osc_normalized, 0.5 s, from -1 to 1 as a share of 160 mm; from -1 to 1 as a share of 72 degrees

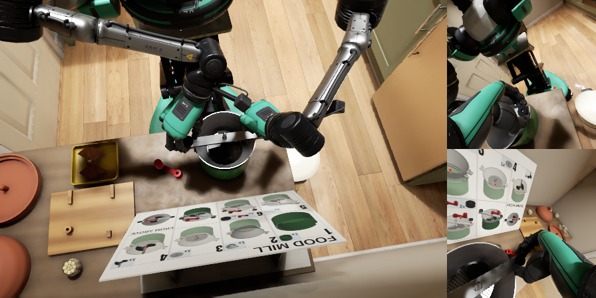R 451 -66 140, 2 1 -100, 54 -84 0, 21, tips 15 28 124, 24 62 125, 5 66 126, -11 43 56, -22 41 51. L 464 113 140, 0 1 -100, 96 29 0, 21, tips 14 -29 124, 23 -64 125, 7 -66 125, -11 -43 56, -22 -42 51. Base. Camera 736 -51 800, -35 9 -93, 24 97 0

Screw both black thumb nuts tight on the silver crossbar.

[0.001, -0.001, -0.004, -0.004, 0.002, 0.481, 0.32, 0.001, -0.034, 0.001, 0.001, 0.045, 0.000, 0.003, 0.037, 0.000, -0.001, -0.008, 0.033, -0.001, -0.007, 0.025, -0.004, -0.004, -0.004, 0.002, -0.008, 0.482, 0.34, 0.001, 0.035, 0.001, -0.001, -0.031, 0.000, 0.000, -0.023, 0.001, -0.004, 0.008, 0.033, 0.001, 0.011, 0.030, 0.000, 0.000, 0.000]
